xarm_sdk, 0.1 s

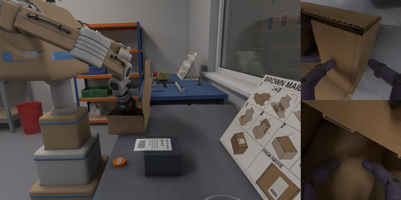R 347 -45 26, 13 38 -92, 93 28 25, 38, tips 0 -27 146, 0 27 147. L 343 71 84, 30 -48 -83, -3 86 -51, 57, tips 0 38 146, 0 -36 148. Base. Camera 465 -898 364, -2 97 -26, 100 1 -3
right.set_servo_cartesian([347.4, -45.4, 25.8, 164.8, -18.4, 111.9])
right.set_gripper_position(258)
right.move_thumb(0.0, -27.4, 145.7)
right.move_index(0.0, 27.5, 146.9)
left.set_servo_cartesian([342.8, 70.6, 84.4, -148.5, 13.9, -169.6])
left.set_gripper_position(387)
left.move_thumb(0.0, 38.2, 145.8)
left.move_index(0.0, -35.9, 148.3)
base.move(0.0, 0.0, 0.0)

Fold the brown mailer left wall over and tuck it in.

right.set_servo_cartesian([347.6, -46.4, 18.1, 164.1, -18.0, 112.2])
right.set_gripper_position(318)
right.move_thumb(0.0, -35.6, 147.9)
right.move_index(0.0, 27.0, 146.8)
left.set_servo_cartesian([343.4, 71.0, 83.3, -149.3, 14.7, -170.0])
left.set_gripper_position(361)
left.move_thumb(0.0, 35.2, 145.8)
left.move_index(0.0, -33.2, 147.3)
